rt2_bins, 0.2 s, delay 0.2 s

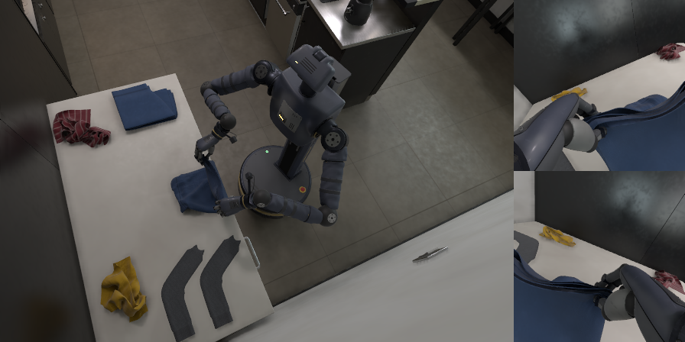R 514 -122 954, 33 26 -91, 92 -29 25, 0, tips 17 50 120, 24 60 126, 5 57 126, -13 52 122, -27 54 109. L 583 91 953, 12 -40 -91, -92 30 -25, 0, tips 17 -44 122, 22 -59 126, 4 -58 125, -13 -52 122, -27 -54 109. Base. Camera 852 426 2252, -35 -25 -90, -75 65 11

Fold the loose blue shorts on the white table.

0 139 124 117 131 136 128 255 128 128 128 128 128 128 128 128 128 128 128 128 128 128 128 139 124 117 132 136 130 255 128 128 128 128 128 128 128 128 128 128 128 128 128 128 128 128 128 128
